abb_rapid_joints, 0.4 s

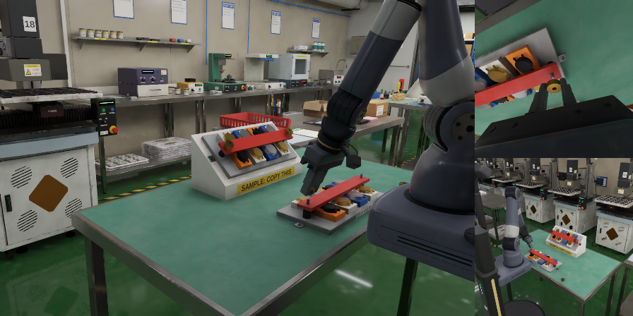R joints -33 25 132 -62 13 -84, 329 120 94, 34 -2 -94, 6 100 0, 27. Torso joints 527. Base. Camera -129 871 404, 66 -70 -27, -72 -69 3
MoveAbsJ [-32.7,24.7,132.4,-62.1,13.2,-84.1], vmax, fine, tool0;
g_MoveTo 26.9;
Set_torso [526.7];
Set_base [0.0,0.0,0.0];

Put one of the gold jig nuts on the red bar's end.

MoveAbsJ [-32.7,27.6,132.6,-74.8,12.1,-71.1], vmax, fine, tool0;
g_MoveTo 17.5;
Set_base [0.1,-0.1,0.0];
